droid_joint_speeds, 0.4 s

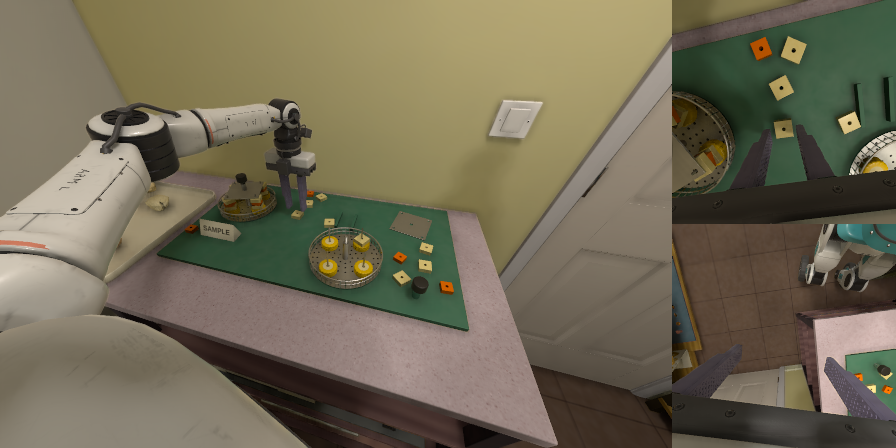R joints 147 52 -121 98 -55 103 -140, 399 -300 263, 0 0 -100, 0 100 0, 128. L joints 101 48 -108 55 -78 87 18, 568 450 42, 0 0 -100, 21 -98 0, 38. Torso joints 367. Base. Head 32 39. Camera 143 45 433, 66 41 -63, 52 -85 0

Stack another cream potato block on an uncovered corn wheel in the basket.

[0.00, 0.00, 0.00, 0.00, 0.00, 0.00, 0.00, 0.00, -0.04, 0.00, 0.00, -0.01, 0.00, -0.03, -0.01, 0.67, 0.000, 0.000, 0.000, 0.000, 0.00, 0.00]
